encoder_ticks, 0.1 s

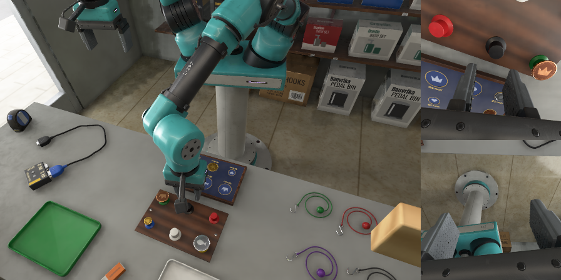R joints -13 11 114 -22 62 25, 495 -270 316, 0 0 -100, 0 -100 0, 94. L joints -22 65 69 -24 54 37, 753 -14 59, 4 0 -100, -1 -100 -1, 37. Camera 1085 135 641, -65 -16 -74, -19 98 -5
1897,2172,3340,1796,2756,2330,94,1797,2783,2835,1769,2668,2468,37

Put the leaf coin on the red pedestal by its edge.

1897,2171,3340,1796,2756,2330,94,1771,2752,2927,1769,2632,2512,37
